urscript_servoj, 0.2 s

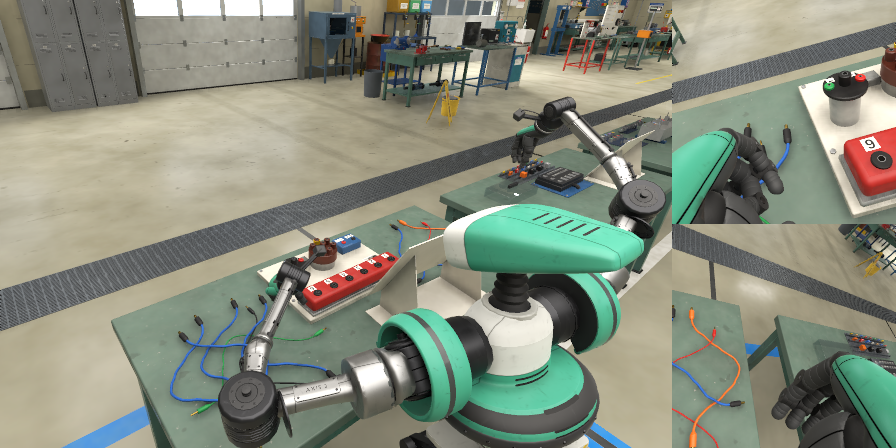R joints -4 127 34 68 106 -81 21, 519 -495 462, 1 0 -100, 92 -39 1, 27, tips 15 26 124, 21 68 126, 4 68 125, -12 69 122, -28 71 109. L joints 52 84 -38 125 66 -60 72, 509 275 166, 13 -39 -91, -94 -34 1, 13, tips 17 -27 106, 18 -66 108, 6 -44 74, -10 -40 66, -21 -39 60. Torso joints 206. Base. Camera -367 608 917, 78 -40 -48, -44 -90 4
servoj([-0.0687, 2.2089, 0.5988, 1.1823, 1.8493, -1.4192, 0.3673]) # right
rq_move(183) # right
set_thumb([0.015, 0.026, 0.124]) # right
set_index([0.021, 0.068, 0.126]) # right
set_middle([0.004, 0.068, 0.125]) # right
set_ring([-0.012, 0.069, 0.122]) # right
set_little([-0.028, 0.071, 0.109]) # right
servoj([0.9144, 1.4702, -0.6574, 2.1851, 1.1604, -1.0462, 1.2523]) # left
rq_move(221) # left
set_thumb([0.017, -0.027, 0.106]) # left
set_index([0.018, -0.066, 0.108]) # left
set_middle([0.006, -0.044, 0.074]) # left
set_ring([-0.010, -0.040, 0.066]) # left
set_little([-0.021, -0.039, 0.060]) # left
set_torso([0.206])
set_base([0.000, 0.000, 0.0000])

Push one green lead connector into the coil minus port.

rq_move(181) # right
set_ring([-0.012, 0.070, 0.122]) # right
set_little([-0.027, 0.071, 0.109]) # right
servoj([0.8256, 1.4237, -0.7180, 2.2146, 0.9919, -0.9464, 1.3825]) # left
rq_move(227) # left
set_thumb([0.017, -0.029, 0.106]) # left
set_index([0.018, -0.063, 0.107]) # left
set_middle([0.006, -0.043, 0.074]) # left
set_ring([-0.010, -0.040, 0.065]) # left
set_little([-0.020, -0.039, 0.060]) # left
set_base([0.000, 0.000, 0.0001])
